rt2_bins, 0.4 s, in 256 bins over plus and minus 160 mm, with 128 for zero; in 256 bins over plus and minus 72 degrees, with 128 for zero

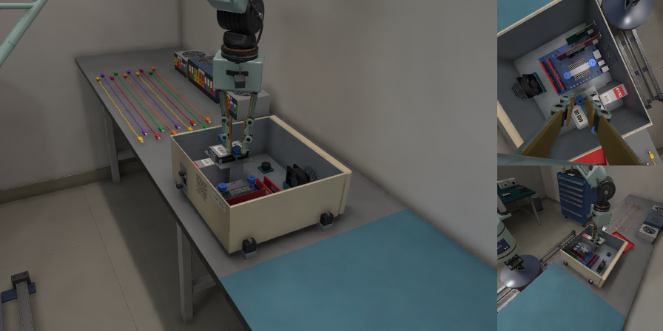R 774 467 968, 1 0 -100, -82 58 -1, 28. Base. Camera 283 -414 1512, 44 73 -52, 87 -49 5

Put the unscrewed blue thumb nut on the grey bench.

0 128 128 128 129 128 66 214 128 128 128
